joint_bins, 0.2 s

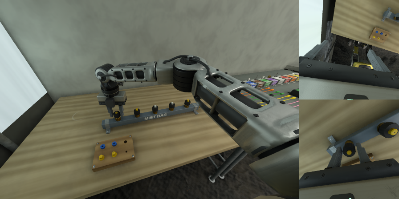R joints 98 5 -103 63 -78 83 -104, 523 -4 76, 0 0 -100, -34 -94 0, 40. L joints -17 137 43 86 135 -105 28, 380 299 373, 0 0 -100, 0 -100 0, 110. Torso joints 376. Base. Head -20 34. Camera 123 -30 417, 77 -28 -57, -34 -94 0

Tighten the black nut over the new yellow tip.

125 129 133 128 123 131 44 93 128 128 128 128 128 128 128 255 128 128 128 128 128 128
